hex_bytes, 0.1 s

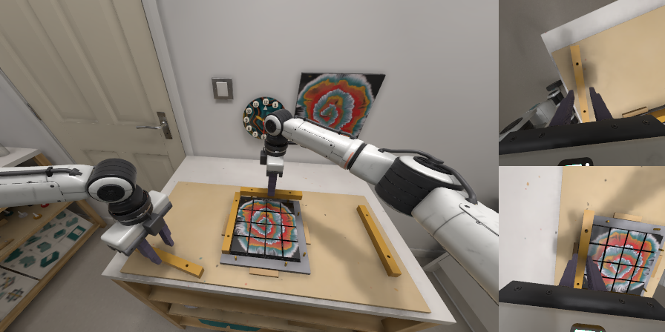R 80 441 426, 0 100 0, -11 0 -99, 21. L -235 457 214, 0 100 0, 32 0 95, 38. Base. Head 0 38. Camera 1368, 0 61 79, 100 0 0

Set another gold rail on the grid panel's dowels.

800800800800800800E657FF7F1804800800800B37800800800800800
